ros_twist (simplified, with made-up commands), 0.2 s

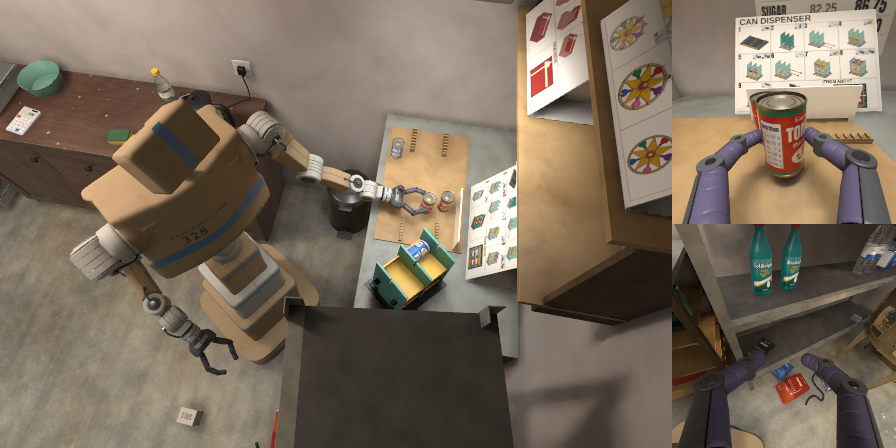R 334 -251 893, 85 11 -52, 17 -98 6, 40, tips 0 -29 146, 0 28 147. L 412 684 893, 80 58 -16, 59 -81 0, 45, tips 0 30 145, 0 -31 146. Base. Camera 719 -104 2306, -32 30 -90, 71 71 -1

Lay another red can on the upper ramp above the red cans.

right_twist: {linear: {x: 0.000, y: 0.000, z: 0.000}, angular: {x: 0.00, y: 0.00, z: 0.00}}
right_gripper: {position: 0.040}
right_thumb: {thumb_x: 0.000, thumb_y: 0.000, thumb_z: 0.000}
right_index: {index_x: 0.000, index_y: 0.000, index_z: 0.000}
left_twist: {linear: {x: -0.004, y: -0.003, z: 0.036}, angular: {x: 0.00, y: 0.00, z: 0.00}}
left_gripper: {position: 0.030}
left_thumb: {thumb_x: 0.000, thumb_y: 0.000, thumb_z: 0.000}
left_index: {index_x: 0.000, index_y: 0.000, index_z: 0.000}
cmd_vel: {linear: {x: 0.000, y: 0.000}, angular: {z: 0.00}}
